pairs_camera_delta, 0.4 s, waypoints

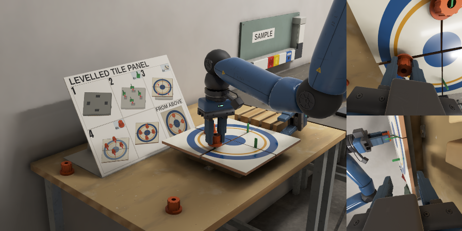R 354 37 1378, -66 42 -62, 12 88 46, 52. L 122 66 1245, 0 94 34, 92 -13 37, 28. Base. Camera 579, 0 -94 -34

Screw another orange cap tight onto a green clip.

R: position x=+0 y=+0 z=+1 | L: position x=+0 y=+2 z=+1 rotation rx=+0.1 ry=+51.8 rz=+18.7 grip=-28 | base forward=+0 left=+0 turn_left=+0.0
